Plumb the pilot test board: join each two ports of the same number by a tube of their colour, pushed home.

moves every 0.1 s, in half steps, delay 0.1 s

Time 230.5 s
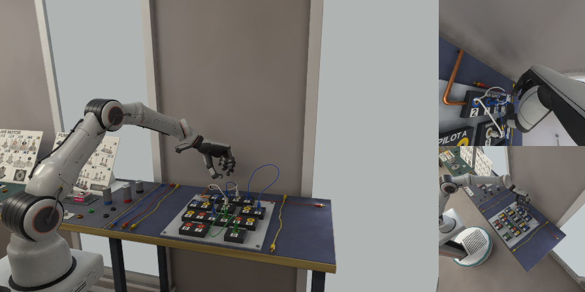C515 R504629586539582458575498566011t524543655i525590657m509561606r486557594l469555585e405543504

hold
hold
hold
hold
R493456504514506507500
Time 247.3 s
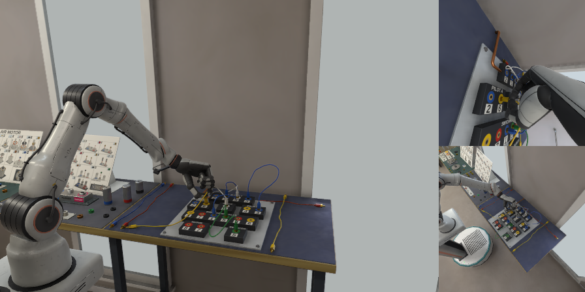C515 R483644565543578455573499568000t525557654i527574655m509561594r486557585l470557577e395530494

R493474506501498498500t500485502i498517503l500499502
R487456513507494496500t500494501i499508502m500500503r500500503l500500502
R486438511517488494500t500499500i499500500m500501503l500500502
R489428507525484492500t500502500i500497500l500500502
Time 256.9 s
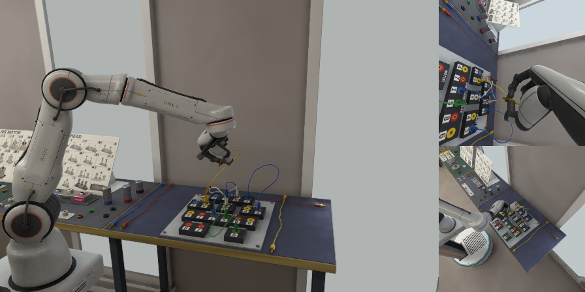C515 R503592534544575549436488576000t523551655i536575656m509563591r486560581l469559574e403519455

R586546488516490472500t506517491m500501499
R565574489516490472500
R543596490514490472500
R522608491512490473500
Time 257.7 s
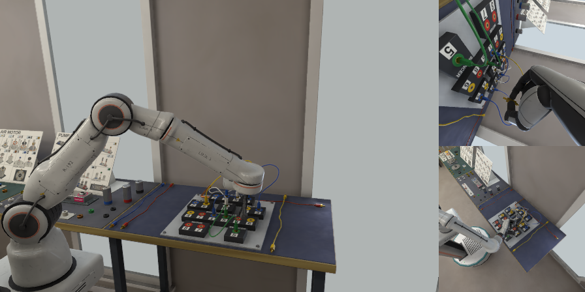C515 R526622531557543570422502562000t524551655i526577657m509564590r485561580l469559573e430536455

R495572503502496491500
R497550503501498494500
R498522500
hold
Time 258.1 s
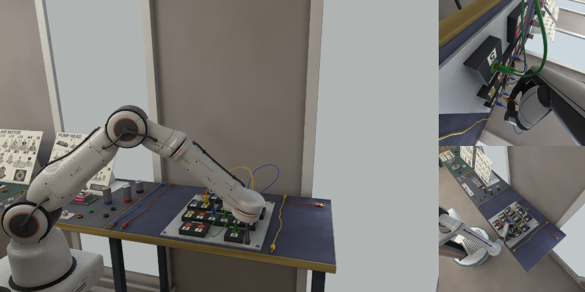C515 R526638532558536573420506560000t524551655i526577657m509564590r485561580l469559573e437543456

hold
hold
R498498500
R496498501
hold
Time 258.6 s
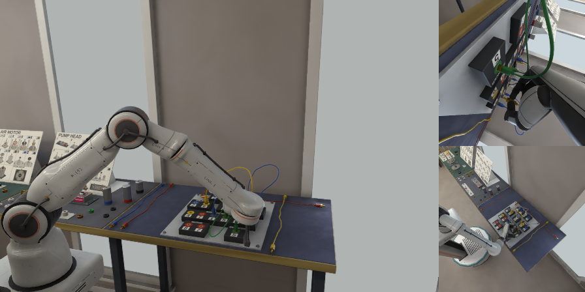C515 R526639532558536573420507560000t524551655i526577657m509564590r485561580l469559573e437544456

hold
hold
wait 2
R499512496500500498500
R498524492499500496500
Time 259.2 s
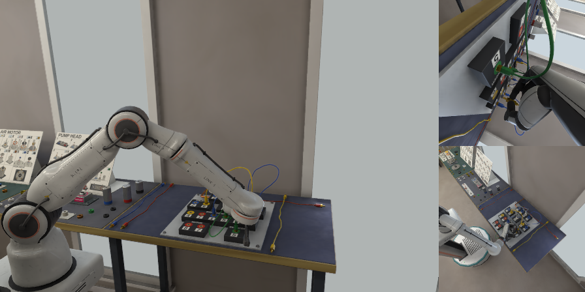C515 R526639532558536573420507560000t525551655i526577657m509564590r485561580l469559573e437544456

R498524492
R497516497
R498512499t503515492i503486491m500500499r500501499l500501499
R498510499t503511494i502490494r500501498
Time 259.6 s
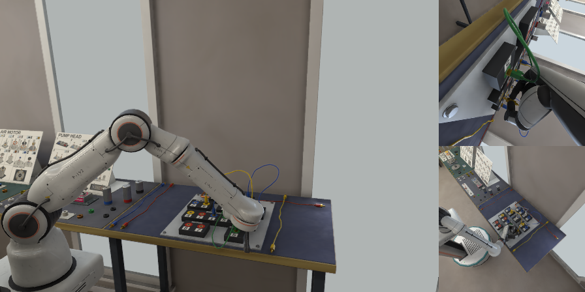C515 R526644531558536573420508560000t525551655i526577657m509564590r485561580l469559573e439546456

R498508500t502508496i501493496
R498506500t502509496i500492495r500500499
Rt503511495i502490495
Rt503513494i502489494
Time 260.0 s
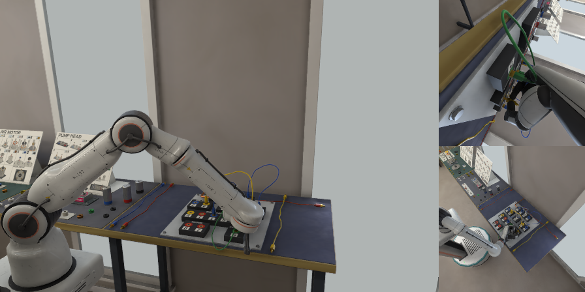C515 R526646531558536573420508560000t525551655i526577657m509564589r486561579l468560572e440547456

Rt503514493i503487492
Rt503516492i502485491
Rt503517491i503484490
hold
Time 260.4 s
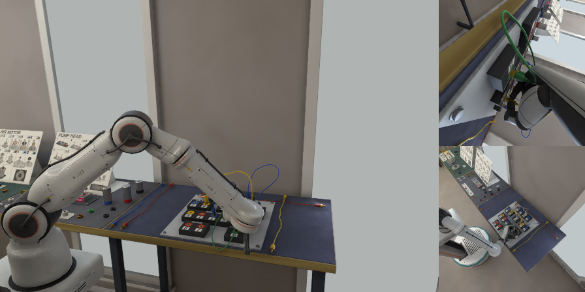C515 R526646531558536573420508560000t525551655i526577657m509564589r486561579l468560572e440547456

R498502500t504521489i504481488m500500501r500500501l501499501
R498504499t505531482i506472480
R498508499t506534479i507469477
R498512499t506535478i507468476l501500500
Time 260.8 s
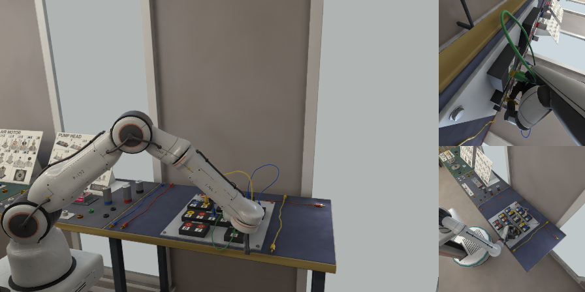C515 R526646531558536573420508560000t525552655i526577658m509564589r486561580l469559572e440547456

R498512499i508467475
R496512499
R496516499
R496514499500500500500
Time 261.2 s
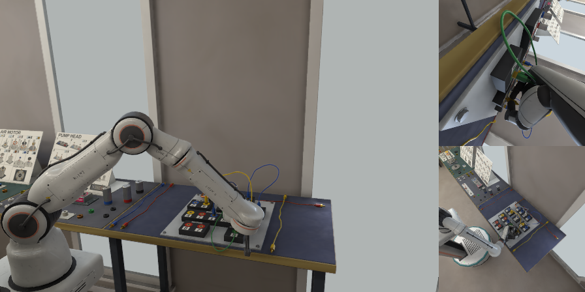C515 R526647531558536573420509560000t524553655i526578658m509564590r486561580l469559572e440547456

hold
R498512500
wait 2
R498506500t504526484i506474482m500500499
R498500500t501509496i502490495m500500499
R498498500t500499500i500501500m500500501
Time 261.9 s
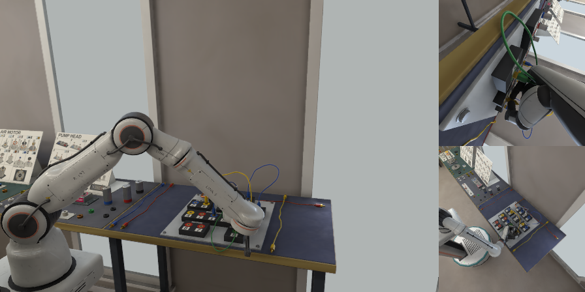C515 R526648531558536573420508559000t524552655i526578658m509564589r486561580l469559572e441548456

R498496500500500500500t500499500m500500501
R500492502490500509500t500498500i500502500
R501486506480500519500t500498500i500502500
R503478505475502524500t500494499i499507499m500499502r500499502l500499502
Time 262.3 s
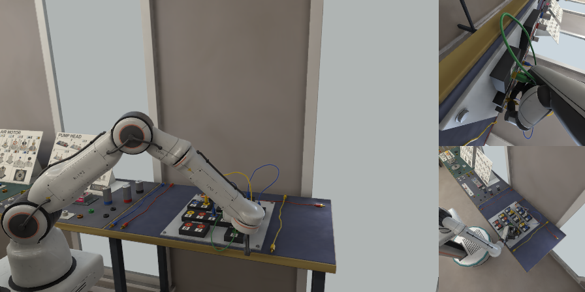C515 R526647530557540572420508559000t524551655i526579658m509564590r486561580l469559572e440547456

R503478503473502527500t500492499i499510498m500499507r500498506
R503476503473502527500i499507499m500499508r500498504l501498507
R503478505473502527500t500499500i499502500m499500509r500498509l501499505
R503480503476502522500t500503500i500499500m499500508
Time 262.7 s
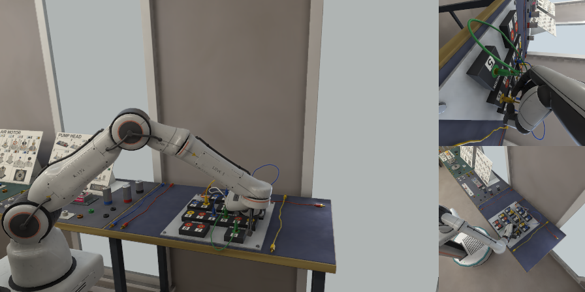C515 R527644531547563561419503559011t524543655i525589656m509563596r486559584l469558576e438545459

R500484502482502519500m500500503r500499507l501498504
R499488502490502511500m500500503r500500503l501498504
R500492500495500505500m500500503r500500502l501499504
R500494500r500500501
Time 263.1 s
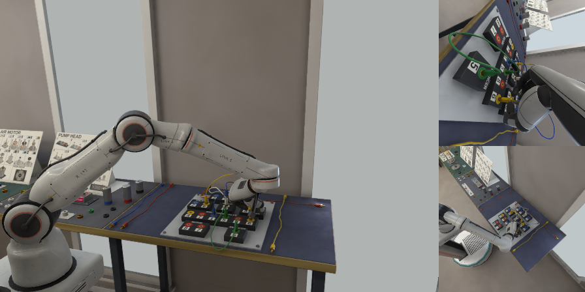C515 R527642531538577551420500560008t524546655i525588657m509562602r486557593l470555582e439547462

Rm500500502l500500502
Rl500500501
hold
hold
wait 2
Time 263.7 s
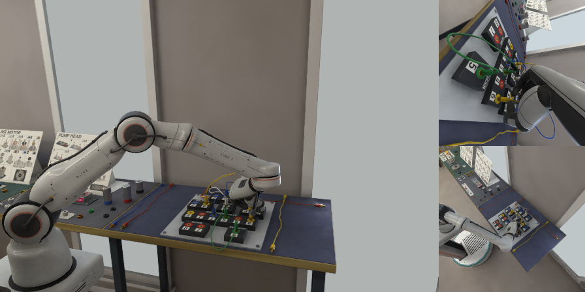C515 R527642531537578551419500559008t524546655i525588657m509562605r486557594l470555584e440548462

R497496497
hold
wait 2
R497496497t500504500i500495500
R497494495
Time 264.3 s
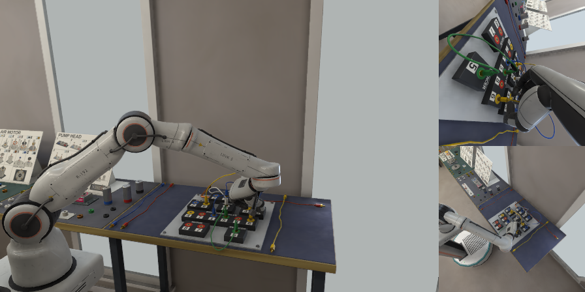C515 R527641531537578551419500559007t524546655i525588657m509562605r486557594l470555584e440548462

Rt500504500i500495500
Rt500503500i501495500
R496502501i501495500
R496506501t500503500i501495500
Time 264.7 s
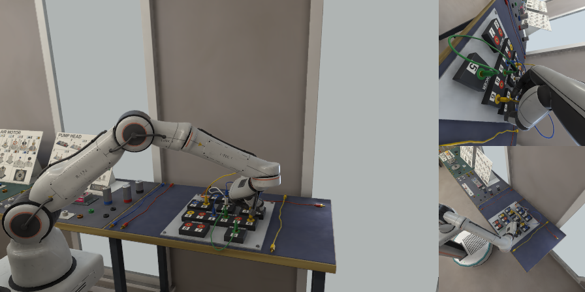C515 R527641530537578551420500559000t524551655i526582657m509562605r486557594l470555584e439547462

R496508499t500503500i500495500
R497506497t500504500i500495500
R497504497t500504500i500494499
R495506497t500504500
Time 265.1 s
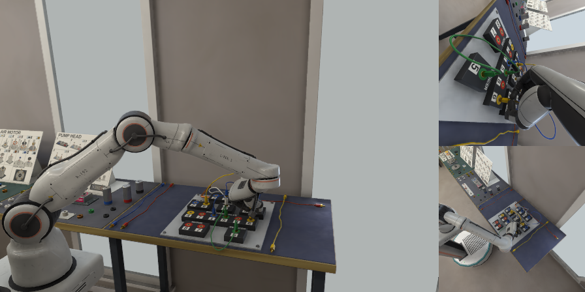C515 R527642530537578551419500559000t524555655i526577657m509562605r486557594l470555584e440548462

R495512497t500504500i501495499
R496518499t500505499
R496522501t501506497i501494497m500500499r500500499
R496524501t503519489i504482489m500500496r500500496l501501497
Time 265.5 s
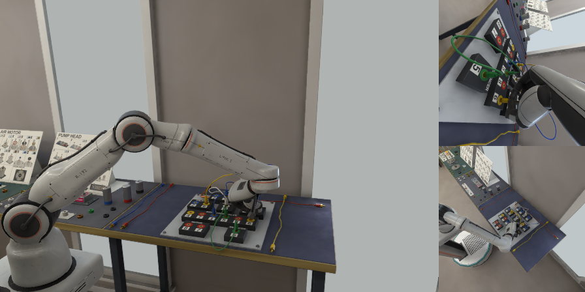C515 R526643530537578551420500559000t524557655i527575657m509562605r486557594l470555584e440548462

R496526501t505530481i506472480m500499495l501501496
R496530499t506533478i507470477m500500495r500500496
R496530499m500500495r500500496l501501496
Rt506531479i507470478m500500496r500500496
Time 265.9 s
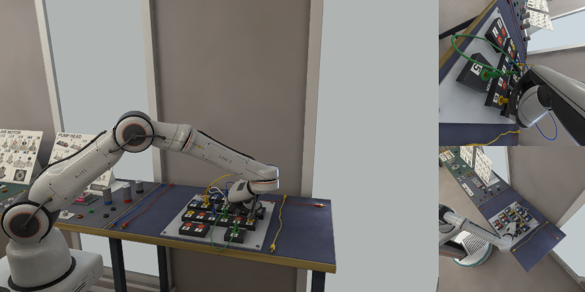C515 R526644530538577551420500560000t525558654i527574655m509562600r486557589l470556581e440548462

Rm500500496r500501496l501501497
Rm500500496r500501496l500501497
Rm500500496r500501496l500501497
R496528499i507470479l499500498
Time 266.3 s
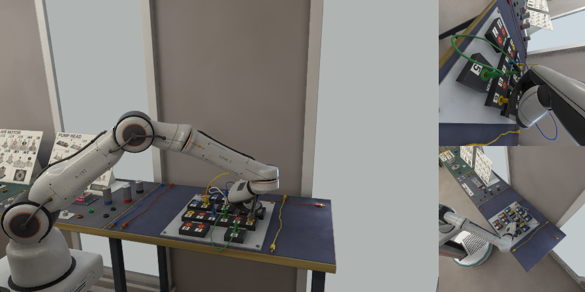C515 R526644530538578550420500560000t525558654i527574655m509562594r486558584l470558576e440548462

R496518499t504521486i505480486m500500501r499500501l501499501
R498508499t501502496i501499496m500500503r500497504l500500504
R498500499t500488501i498514501m499500510r500499509l500499505
R498492499t500485502i498516502
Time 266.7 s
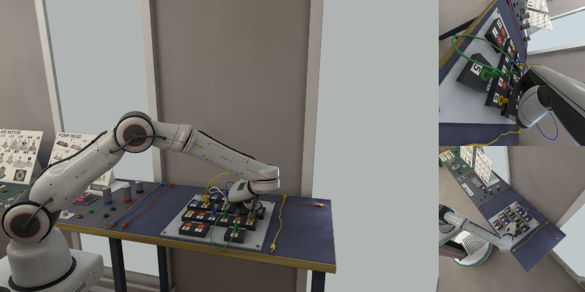C515 R526644530537578550420500559000t525557653i527575654m509562595r486556586l470557578e440548462

R492472492t500484503i497516503m499501506l500499502
R489450486t500493501i499505501m500500503r500500503l500500502
R491424488498500500500t500499500m500500503l500500502
R495406495494500501500t500502500i500498500l500500502
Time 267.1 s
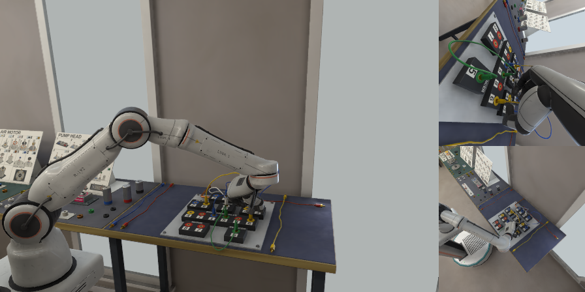C515 R525637528537578550420500559014t525541655i524591657m509562604r486557592l469556581e437545461

R499394504492500502500l501500502
R496392511493500504500
R489390515491498504500l501499502
R476392520487496505500
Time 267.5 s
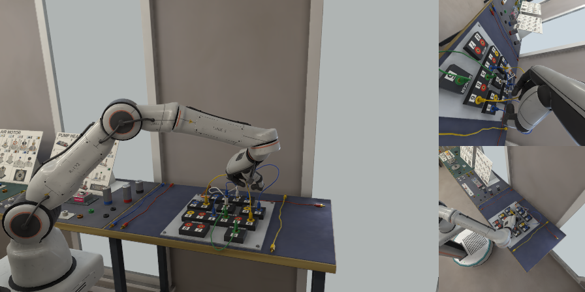C515 R524615529536581546420502560012t525543655i525590657m509562605r486557593l470556583e432539461

R450408524483494508500
R427432523481494508500
R407458522480492511500
R395484516480490511500
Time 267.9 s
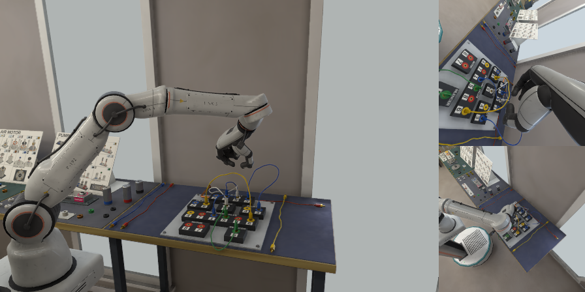C515 R512597533530588536417505556011t525543655i525590657m509561605r486557593l470555585e426534464

R392508513480490513500
R392520511480490513500
R394532511480490513500
R394538513483492514500
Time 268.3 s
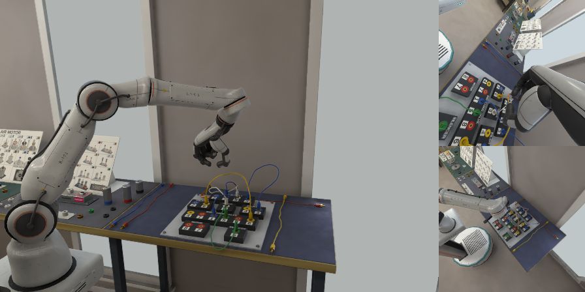C515 R490599536521595524413506549011t525543655i525590657m509562605r486557593l470555585e415527466

R398544512483492514500
R399548509481492517500
R401552509481490517500
R403554508483490516500
